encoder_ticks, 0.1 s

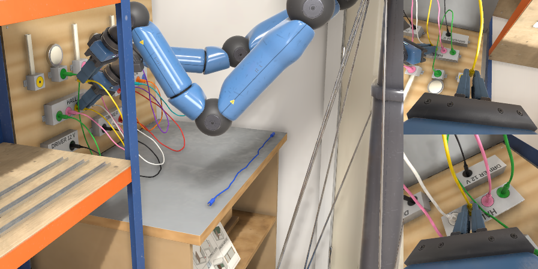R joints -30 56 41 -11 -51 42, 784 163 222, 69 24 -68, 0 94 34, 11. L joints 18 34 116 13 -106 -10, 640 349 363, 71 0 -71, 0 100 0, 11. Torso joints 642. Base. Camera -215 1583 690, 37 -87 -32, -92 -39 -2
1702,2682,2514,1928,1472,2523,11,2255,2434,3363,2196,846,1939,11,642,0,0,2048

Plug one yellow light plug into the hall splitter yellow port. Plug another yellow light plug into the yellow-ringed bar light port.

1699,2674,2533,1926,1462,2524,24,2255,2434,3365,2197,845,1939,0,642,1,0,2048
